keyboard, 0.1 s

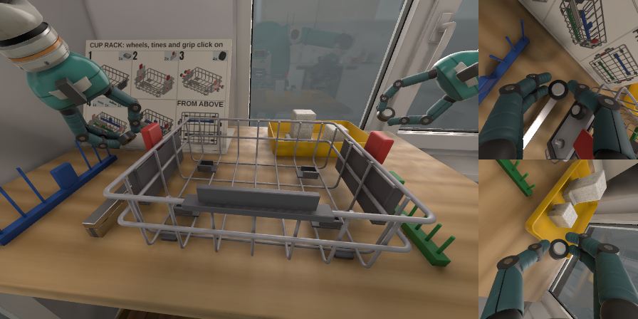R 355 119 411, -57 73 38, -51 -68 52, 25, tips 0 -21 145, 12 19 146, -12 23 147. L -233 134 329, 9 88 47, 82 -34 47, 26, tips 0 23 146, 12 -18 147, -12 -22 147. Base. Head -16 31. Camera 231, 0 51 86, 100 0 0

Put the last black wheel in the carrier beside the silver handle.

R> a9 s17 i4 q8 l2 x14 L> d3 s7 k3 q1 l3 x3
